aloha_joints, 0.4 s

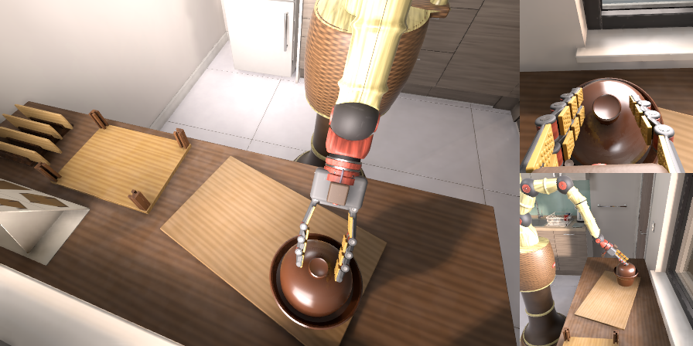R joints 0 27 48 81 0 -24 0, 779 -2 1015, 75 -1 -67, -1 -100 0, 62. Torso joints 416. Base. Camera 948 -37 1536, -53 -22 -82, -30 95 -7
[0.004, 0.477, 0.830, 1.415, 0.004, -0.427, 0.000, 0.47, 0.416, 0.000, 0.000, 0.000]

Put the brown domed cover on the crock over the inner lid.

[0.003, 0.473, 0.832, 1.419, 0.005, -0.430, -0.001, 0.47, 0.416, 0.000, 0.000, 0.000]
